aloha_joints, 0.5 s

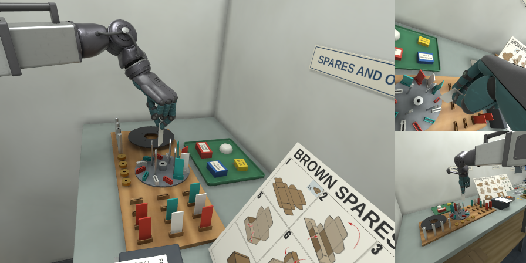R joints -5 94 94 -29 -73 56, 703 -17 1043, -1 2 -100, 67 -74 -2, 0, tips 15 41 121, 24 55 121, 6 54 123, -8 28 64, -17 31 57. Torso joints 705. Base. Camera 439 -605 1335, 49 76 -43, 86 -50 9
[-0.088, 1.641, 0.094, -0.503, -1.267, 0.983, 0.00, 0.015, 0.041, 0.121, 0.024, 0.055, 0.121, 0.006, 0.054, 0.123, -0.008, 0.028, 0.064, -0.017, 0.031, 0.057, 0.705, 0.000, 0.000, 0.000]

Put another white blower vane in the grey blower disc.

[-0.119, 1.637, 0.128, -0.350, -1.107, 0.642, 0.00, 0.016, 0.053, 0.116, 0.023, 0.050, 0.119, 0.005, 0.048, 0.119, -0.008, 0.028, 0.064, -0.017, 0.031, 0.057, 0.705, 0.000, 0.000, 0.000]
